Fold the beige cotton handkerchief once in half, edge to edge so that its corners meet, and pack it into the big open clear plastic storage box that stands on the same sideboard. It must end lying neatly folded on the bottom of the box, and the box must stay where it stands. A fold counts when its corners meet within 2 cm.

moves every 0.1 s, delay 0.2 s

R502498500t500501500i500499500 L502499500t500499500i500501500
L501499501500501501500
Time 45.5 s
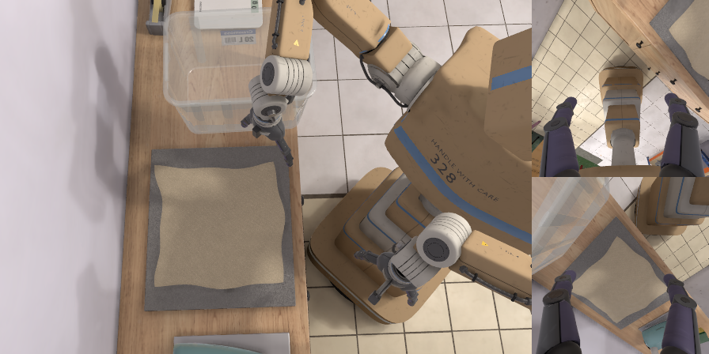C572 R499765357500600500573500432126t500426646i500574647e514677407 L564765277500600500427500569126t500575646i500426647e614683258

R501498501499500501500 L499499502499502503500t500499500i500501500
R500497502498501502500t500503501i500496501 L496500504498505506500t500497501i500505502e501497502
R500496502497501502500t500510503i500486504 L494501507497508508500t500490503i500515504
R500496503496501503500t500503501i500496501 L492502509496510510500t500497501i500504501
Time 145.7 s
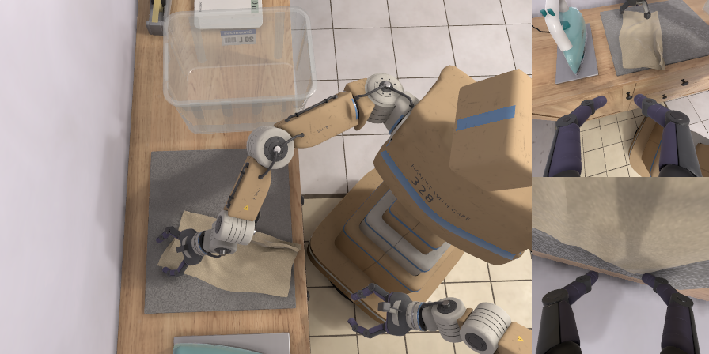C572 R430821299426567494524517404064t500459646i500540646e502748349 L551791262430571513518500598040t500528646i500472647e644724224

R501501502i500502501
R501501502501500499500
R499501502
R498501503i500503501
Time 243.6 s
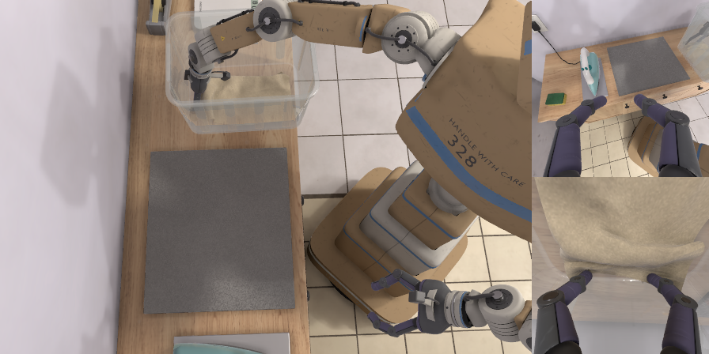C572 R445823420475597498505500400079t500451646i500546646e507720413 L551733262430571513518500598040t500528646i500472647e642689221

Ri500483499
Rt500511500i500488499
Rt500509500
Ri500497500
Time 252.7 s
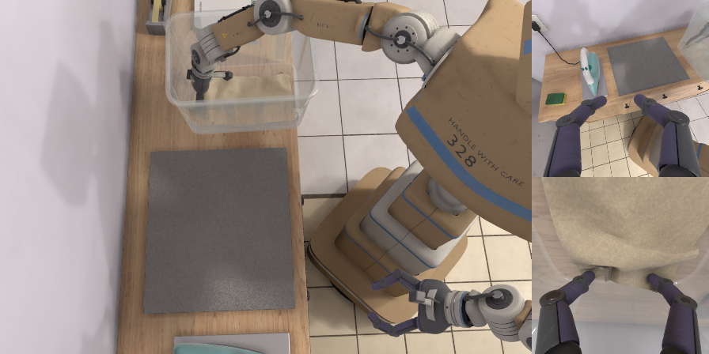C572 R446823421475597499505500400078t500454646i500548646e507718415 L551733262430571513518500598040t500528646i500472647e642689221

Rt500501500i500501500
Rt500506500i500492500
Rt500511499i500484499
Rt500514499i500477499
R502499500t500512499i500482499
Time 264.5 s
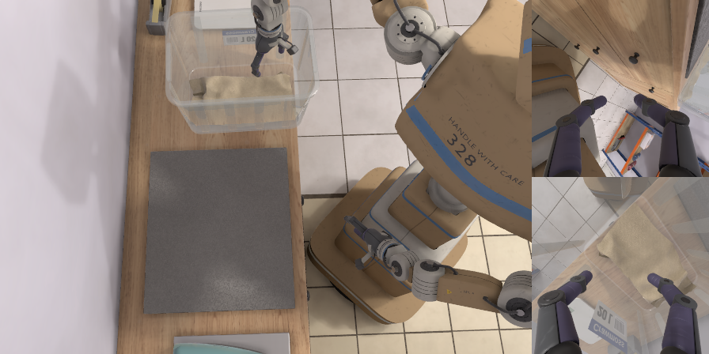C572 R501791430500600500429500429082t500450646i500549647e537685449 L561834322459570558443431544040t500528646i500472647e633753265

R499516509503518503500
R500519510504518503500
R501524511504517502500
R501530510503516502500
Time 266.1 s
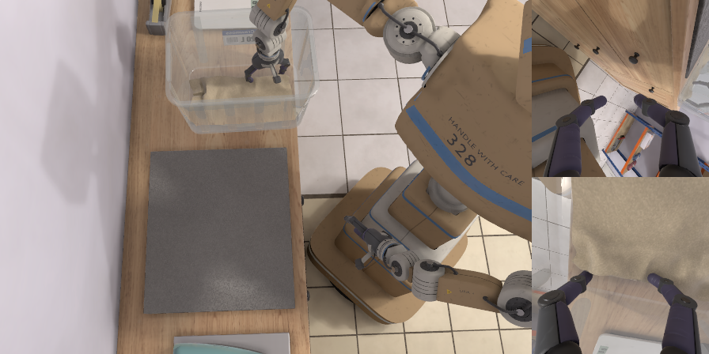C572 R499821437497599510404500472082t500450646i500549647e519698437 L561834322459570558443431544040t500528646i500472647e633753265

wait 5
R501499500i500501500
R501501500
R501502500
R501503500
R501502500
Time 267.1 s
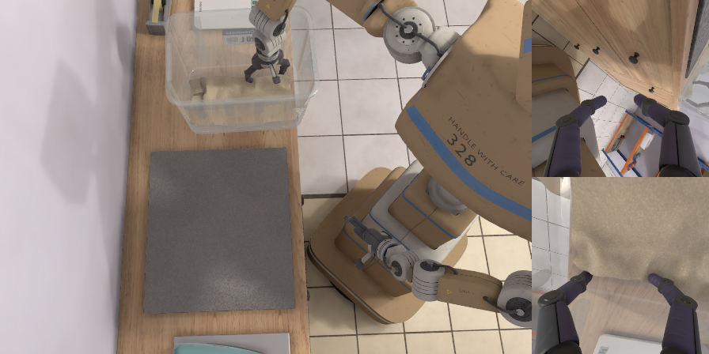C572 R499822437497599510404500472083t500450646i500550647e518698436 L561834322459570558443431544040t500528646i500472647e633753265

R502501500
hold
hold
R501499500i500499500
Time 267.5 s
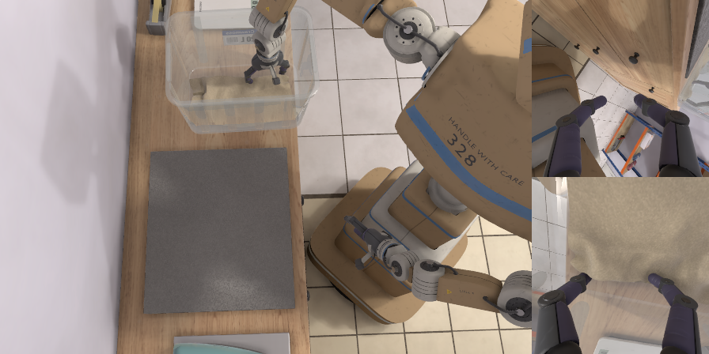C572 R499823437497599510404500472083t500450646i500550646e518699436 L561834322459570558443430544040t500528646i500472647e633753265

hold
R502499500t500497500i500502501
R503500500500501500500
R504500500500502500500t500495500i500505501
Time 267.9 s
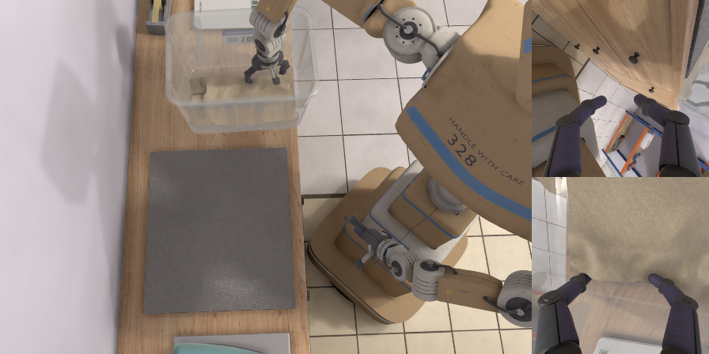C572 R499823437497599510404500472083t500450646i500550646e518699436 L561834322459570558443431544040t500528646i500472647e633753265

R505499500501502499500t500496500
R504499500501502499500t500494500i500506500
R504500500500502499500t500497500
R504500500500502500500t500498500i500507499
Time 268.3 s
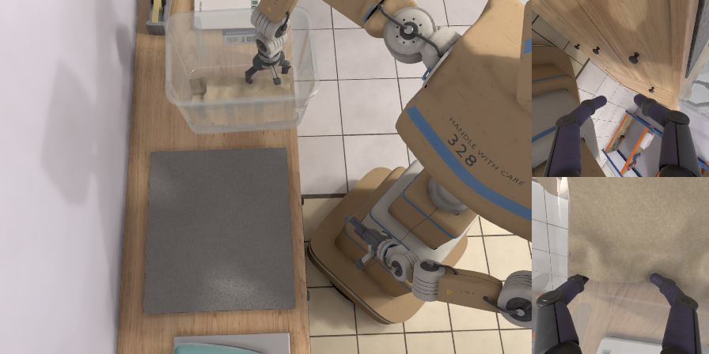C572 R500823437497599510403500474093t500445646i500554647e518699436 L561834322459570558443430544040t500528646i500472647e633753265

R504499500500503500500
R504499500500503499500t500497500i500506500
R504499499500502499500i500504500
R504499499501502500500t500495500i500505500
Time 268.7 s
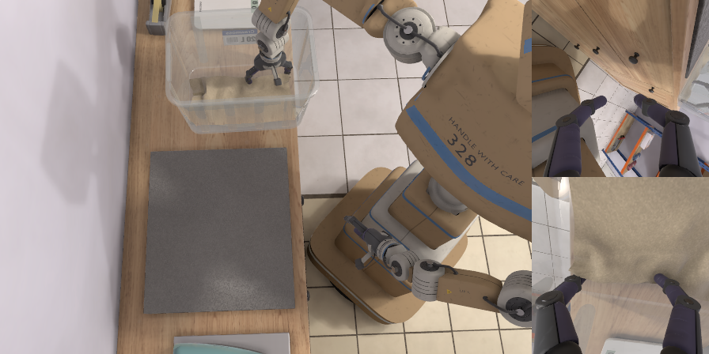C572 R501823437497599510402500478102t500442646i500560646e518699436 L561834322459570558443431544040t500528646i500472647e633753265

R504499500501502500500
R504499500500502500500t500494499i500504499
R504500499500502500500i500503500
R503500500500502500500i500502500
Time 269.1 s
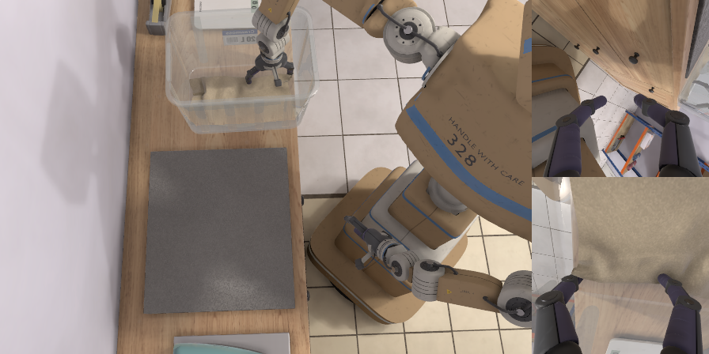C572 R502823436498599511402500481112t500437646i500565646e518699436 L561834322459570558443431544040t500528646i500472647e633753265

R502499500i500500501
Rt500502501i500498501
Rt500508502i500490503
Rt500515502i500479503
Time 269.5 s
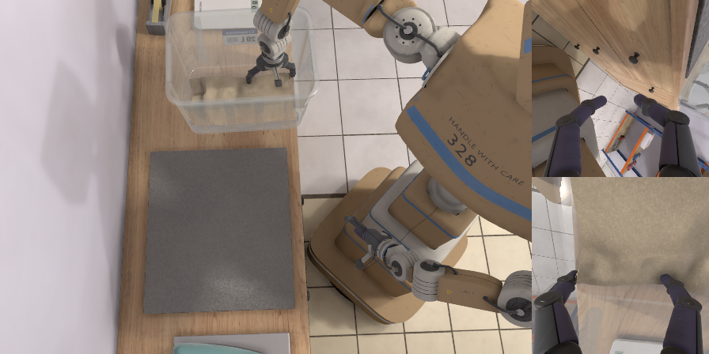C572 R503823436498599511402500483118t500433645i500568646e518699436 L561834322459570558443431544040t500528646i500472647e633753265

R501498500500500500500t500520502i500469503
R502495500500500499500t500513501i500476502
R502489500t500497500i500497501
R501483500t500483498i500518498
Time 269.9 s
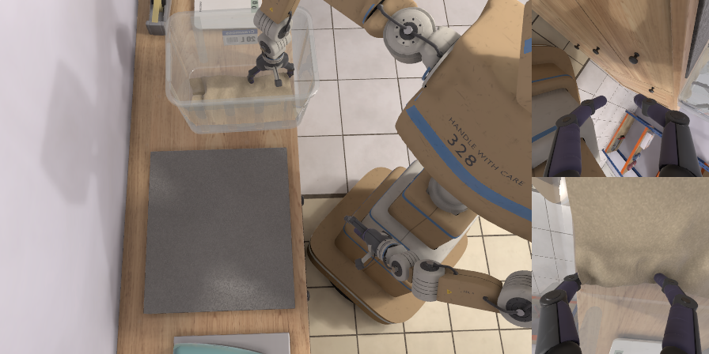C572 R503822436497599510402499483082t500451648i500549649e519698437 L561834322459570558443430544040t500528646i500472647e633753265

R500477500t500482498i500523497
R500477499
R500479500t500495499
R499486500
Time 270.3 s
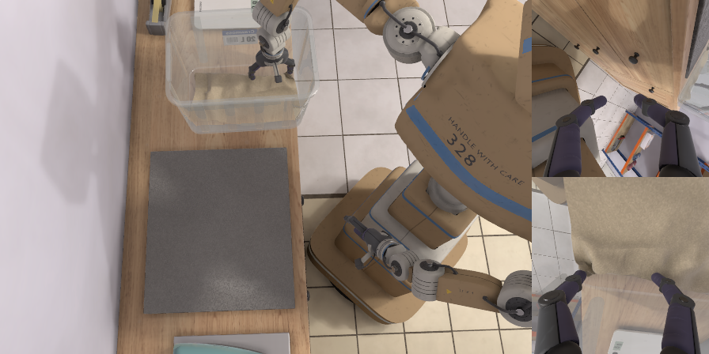C572 R503814436498599510402500483113t500435646i500564647e524693441 L561834322459570558443430544040t500528646i500472647e633753265

R500493500
hold
hold
Rt500501500i500499500
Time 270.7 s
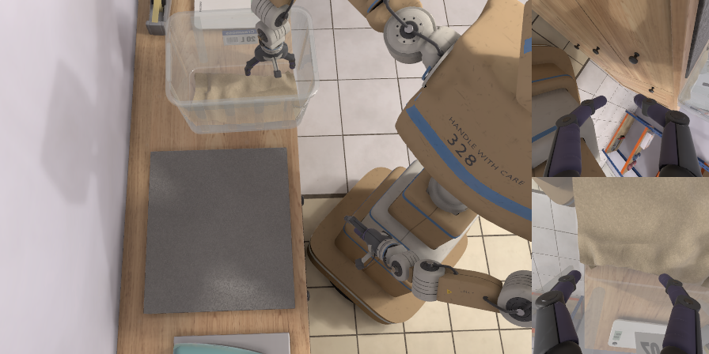C572 R502811436498599510402500483117t500433646i500566647e526692443 L561834322459570558443431544040t500528646i500472647e633753265

R501498501500499500500t500504501i500496501
R501499501500497500500t500509502i500488503
R501500502500495500500t500504501i500494501
R501501503500494500500t500510501i500484502
R501506504500492500500t500500499i500501498
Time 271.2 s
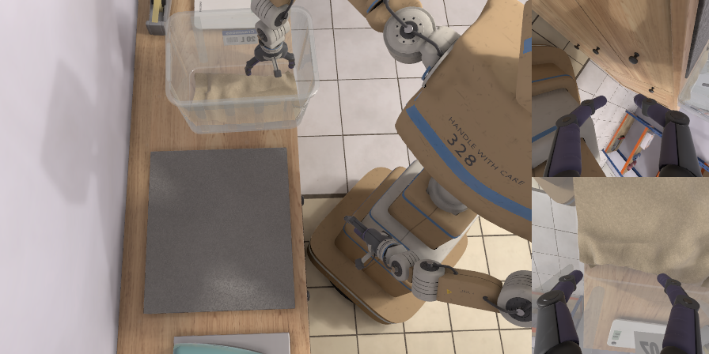C572 R502811436498599510402500480104t500439647i500560648e526692443 L561834322459570558443431544040t500528646i500472647e633753265

R501512504500491500500t500499499i500503498
R501516502t500501499i500498499
R501518501500499500500t500499499i500503499
R501514500500502500500
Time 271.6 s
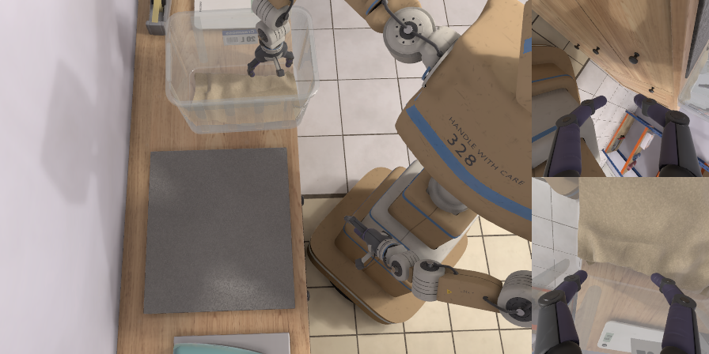C572 R502816438497599510405501469098t500442647i500556647e523694440 L561834322459570558443431544040t500528646i500472647e633753265

R501509499
R502503499
R502500499500501500500
R502498500
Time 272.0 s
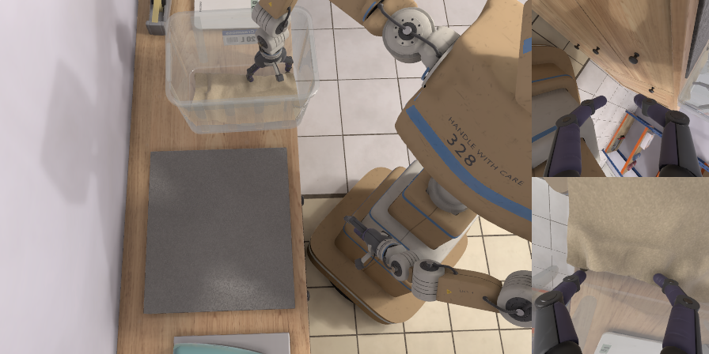C572 R502821438498599510405501470101t500440646i500558647e519697437 L561834322459570558443431544040t500528646i500472647e633753265

hold
Rt500499500i500501500
R501500500
R501502500
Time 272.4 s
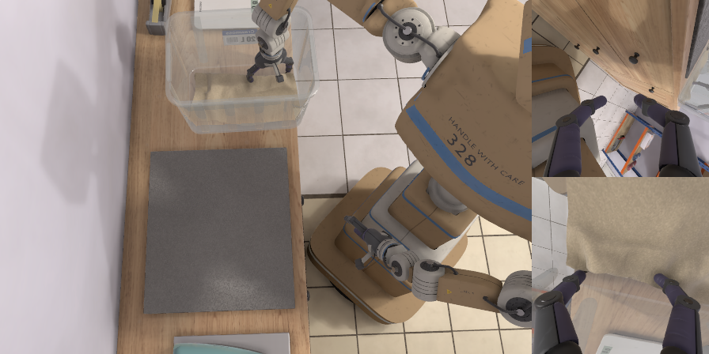C572 R502821438498599510404501471102t500440646i500559647e519697437 L561834322459570558443431544040t500528646i500472647e633753265

R501503500
R502502500
R502501500
R501501500
